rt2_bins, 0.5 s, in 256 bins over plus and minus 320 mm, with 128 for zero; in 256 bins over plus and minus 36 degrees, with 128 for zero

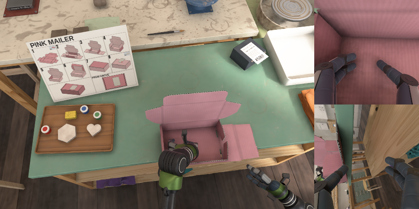R 434 -230 814, 74 57 -36, -22 -30 -93, 80, tips 0 -49 145, 12 48 146, -12 48 147. L 580 59 882, 53 6 -84, -5 -99 -10, 43, tips 0 30 145, 12 -30 146, -12 -30 146. Base. Camera 318 165 1828, 44 -3 -90, -12 -99 -3

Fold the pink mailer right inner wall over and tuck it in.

0 128 133 121 128 128 127 93 128 128 128 128 128 128 128 128 128 128 128 125 128 128 128 160 128 129 129 128 128 128 128 128 128 128 128 128
